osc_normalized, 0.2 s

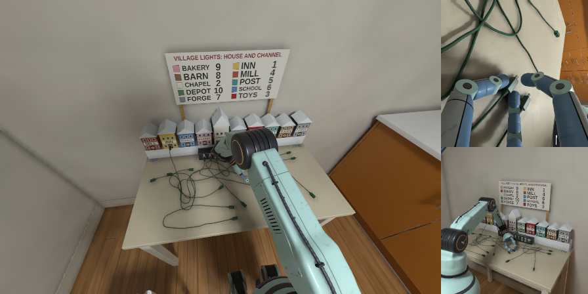R 470 -57 820, -35 -74 -58, -88 5 47, 21, tips 0 -18 146, 16 10 146, -17 9 146. Base. Camera 54 198 1503, 69 -10 -71, -14 -99 0

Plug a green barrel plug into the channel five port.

[-0.003, 0.001, -0.007, 0.000, 0.000, 0.000, 0.80, 0.000, 0.010, 0.001, 0.000, 0.000, 0.000, 0.000, 0.000, 0.000, 0.000, 0.000, 0.000]
